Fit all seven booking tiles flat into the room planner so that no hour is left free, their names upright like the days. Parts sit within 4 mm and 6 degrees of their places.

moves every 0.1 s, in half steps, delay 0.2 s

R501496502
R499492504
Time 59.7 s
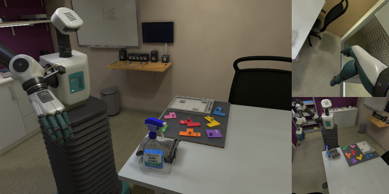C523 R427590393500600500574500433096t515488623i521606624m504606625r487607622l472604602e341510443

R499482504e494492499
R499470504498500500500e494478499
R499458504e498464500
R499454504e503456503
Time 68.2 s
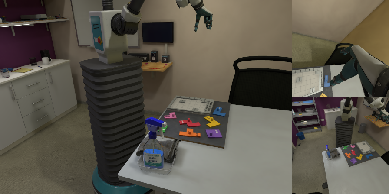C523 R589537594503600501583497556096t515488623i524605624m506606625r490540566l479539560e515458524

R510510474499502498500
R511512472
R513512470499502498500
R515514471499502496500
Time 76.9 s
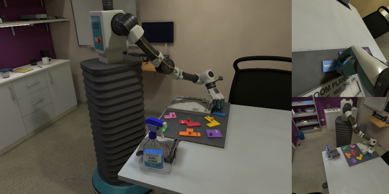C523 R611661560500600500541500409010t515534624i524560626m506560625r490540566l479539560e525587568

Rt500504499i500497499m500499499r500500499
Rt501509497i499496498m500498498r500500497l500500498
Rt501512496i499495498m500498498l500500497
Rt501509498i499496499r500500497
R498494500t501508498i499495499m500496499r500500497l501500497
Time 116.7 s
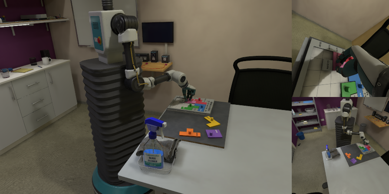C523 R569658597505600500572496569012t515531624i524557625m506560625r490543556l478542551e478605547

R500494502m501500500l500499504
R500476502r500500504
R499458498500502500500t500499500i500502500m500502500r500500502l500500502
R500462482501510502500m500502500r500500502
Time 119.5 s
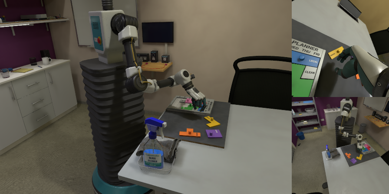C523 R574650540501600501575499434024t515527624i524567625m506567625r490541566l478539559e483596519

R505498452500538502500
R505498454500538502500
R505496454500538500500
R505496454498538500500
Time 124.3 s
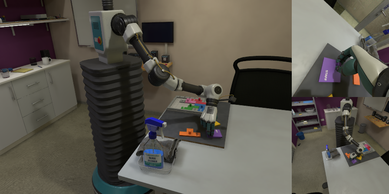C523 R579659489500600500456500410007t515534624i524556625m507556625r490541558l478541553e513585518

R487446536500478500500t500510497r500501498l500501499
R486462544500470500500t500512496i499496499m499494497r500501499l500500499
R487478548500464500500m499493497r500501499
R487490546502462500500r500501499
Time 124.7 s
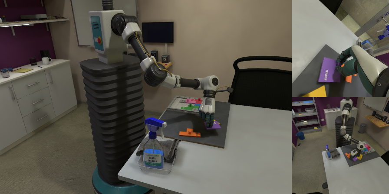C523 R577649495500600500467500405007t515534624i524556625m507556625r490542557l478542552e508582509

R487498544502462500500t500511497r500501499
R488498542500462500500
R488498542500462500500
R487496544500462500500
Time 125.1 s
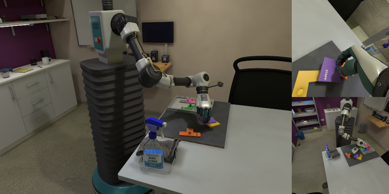C523 R575647504500600500495500400006t515535624i524557625m506556625r490543556l478542551e501582505

R487496544500462500500
R488498542500462500500
R488498542502462500500
R488498542502462500500
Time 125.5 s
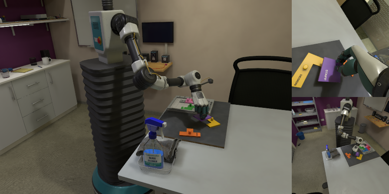C523 R572647513500600500524500403006t515535625i524557625m506556625r490543556l478542551e494585505

R488498542500462500500
R487498544500462500500
R487498544500462500500
R489496545500462500500
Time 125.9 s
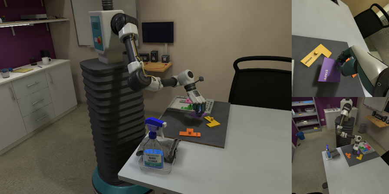C523 R570647522499600500551500414006t515535625i524557625m506556625r490543556l478542551e487587505

R488498542502462500500t499511497
R488498542502462500500
R487498544500462500500
R487498544500462500500
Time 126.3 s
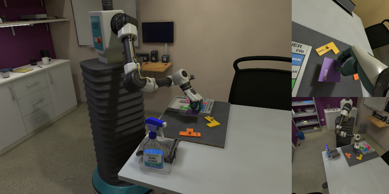C523 R567647531499600500573501432006t515534625i524557625m506556625r490543556l478542551e481588506

R489496545502462499500
R490496543502462499500
R488498542502462500500
R487498544500462500500
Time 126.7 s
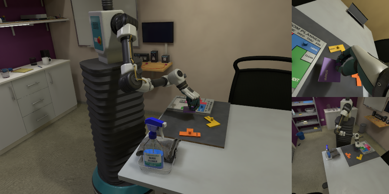C523 R564647540499600501590501456006t515534625i524556625m506556625r490543556l478542551e476590507

R490498543500462500500
R489498545502462500500
R487498544502462500500
R487498544500462500500
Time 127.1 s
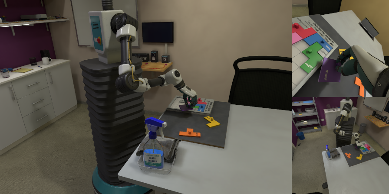C523 R562647549499600500599501483006t515534625i524556625m506556626r490543556l478542551e472591508

R488498542502462500500
R490496543502462500500
R488496542500462500500
R489496545500462500500
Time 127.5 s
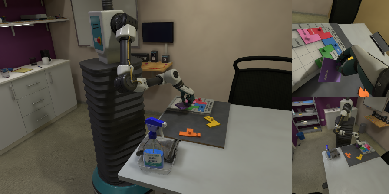C523 R559647558499600501599501512006t515534625i524556625m506556626r490543556l478542551e469592510

R489498545502462500500
R489498545502462500500
R488498542502462500500
R488498542502462500500
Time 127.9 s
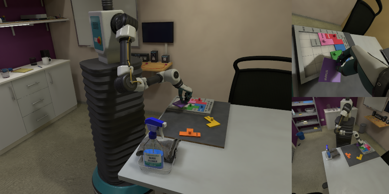C523 R557647568498600501592501540006t515534625i524556625m506556626r490543556l478542551e469593513

R487500544500462500500
R488504551500462500500
R489514549502468500500
R490524541502478500500
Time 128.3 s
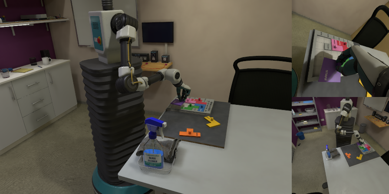C523 R554648577498600501577501564006t515534625i524556625m506556626r490543556l478542551e470595516

R492528525500488500500
R497522512500494500500
R499512504
hold
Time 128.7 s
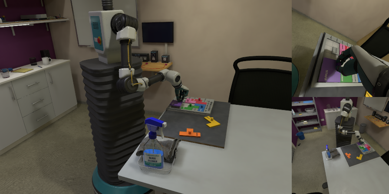C523 R552653584498600501567501575006t515534625i524556625m506556626r490543556l478542551e470599525

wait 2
R500498502
hold
R501500502
hold
R501498502
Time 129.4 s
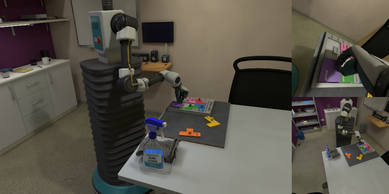C523 R552654584498600501566500575006t515534625i524556625m506556626r490543556l478542551e469600525

hold
Rt498511496i499497499m500492496
hold
R500498502498502500500
R500500502494502499500
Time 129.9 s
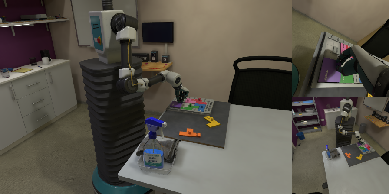C523 R552655584498600501566500575006t515534625i524556625m506556625r490543556l478542551e470600525

R499502504494502499500
R499506504
R500508502498500500500
R502508500
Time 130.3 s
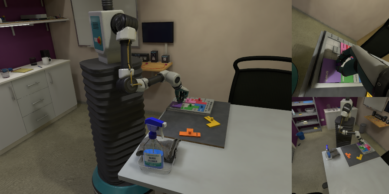C523 R552655584499600499567502574007t514534624i524556625m507556625r490543556l478542551e469600528

R500506500
R498504501500498500500
R496504501
R498504501
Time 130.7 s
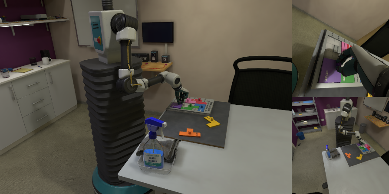C523 R552657584499600498567502574007t514534624i524556625m506556625r490543556l478542551e468601529

Rt500510497i499498499m499493496
R500500502t500508498i500498500m499494497
hold
Rr500500501
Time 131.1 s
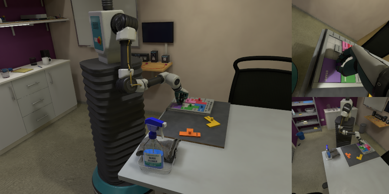C523 R552658584499600498567502575007t514534624i524557625m506556625r490543556l478542551e468601529

hold
Rt500504499i500499500m500497499
R500496502t500500499i500501500m500499500r500500499
Rt500498500i500502500m500502500
R500496502t500496500i500505500m500504500
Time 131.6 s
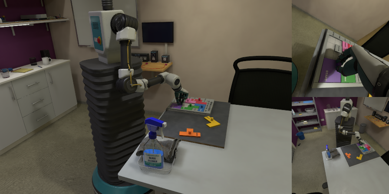C523 R552658584499600498567502575007t514534625i524557626m506556625r490543557l478542551e468601528

Rt500494500i500508500m500509500r500499502l500500501
R500496502t500496500m500508500r500499504l500500503
Rm500505500l500499503
Rt501501500r500499506l501498505
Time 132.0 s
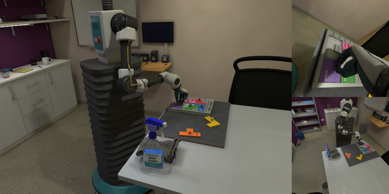C523 R552658583499600498567502575018t514529625i524563626m506562625r490542557l478542552e468601528

Rl501499503
R500486502r500499505
R500466502r500500502l500500502
R500458492500504500500t500498500i500501500m501502500r500500502
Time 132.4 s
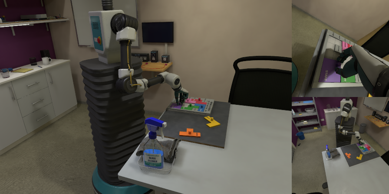C523 R552658583499600498567502575021t515529624i524565626m506565625r490541563l478540556e468601528

R500468475500514500500
R501480461500524498500l500500501
R500488455500532498500
R498492454500536498500
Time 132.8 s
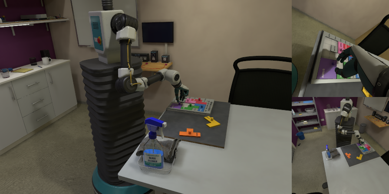C523 R552651580499600498572502570024t515527625i524566626m507567625r490541566l478540558e468599523

R499496459500538500500
R499498463500538500500l501499501
R500498463500538500500
R501498461498536500500
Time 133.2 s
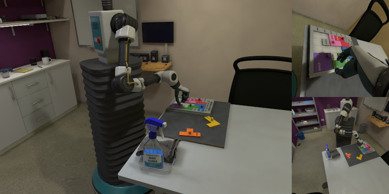C523 R552650570499600499588501548025t515527625i524566626m507567625r490541566l478540559e465595516

R501498461498536500500
R499500461500538500500
R501498461500538500500
R499498461498538500500
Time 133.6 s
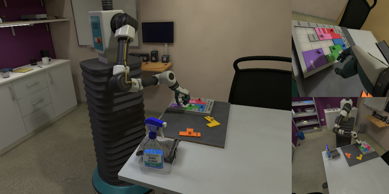C523 R552650561499600500598501522024t515527624i524566626m507567625r490541566l479539560e462592512

R501498461498538500500
R500498463500536500500
R500498463500536500500
R499498461498538500500
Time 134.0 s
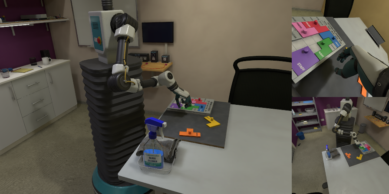C523 R552649552500600500600500494024t515527624i524566626m507567625r490541566l479539560e461590510

R499498461498538500500
R501498461500536500500
R500498463500536500500
R500500463498538500500
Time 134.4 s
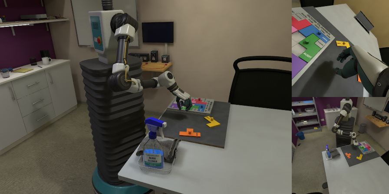C523 R552649543500600500594500466024t515527624i524566626m507567625r490541566l479539560e462589507

R501498461498538500500
R500496463500536500500
R500498463500536500500
R501498461500536502500
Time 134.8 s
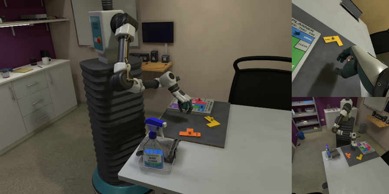C523 R552650534500600500581500441024t515527624i524566626m507567625r490541566l479539560e465587505

R501498461500538502500
R500498463498538500500
R500498463498536500500
R499498463500536500500
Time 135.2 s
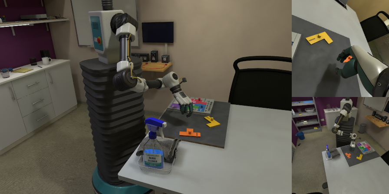C523 R552650525500600500561500421024t515527624i524566626m507567625r490541566l479539560e470585501

R499496461500538500500
R501498461500536502500
R501498461500536502500
R501496461500538500500
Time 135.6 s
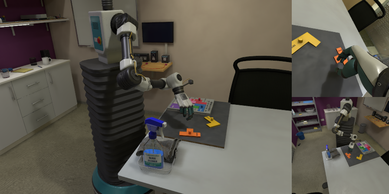C523 R552650516501600500537500407024t515527624i524566626m507567625r490541566l479539560e476581497

R499496461498538500500
R501498461500536502500
R501500461500536502500
R501504461500534500500
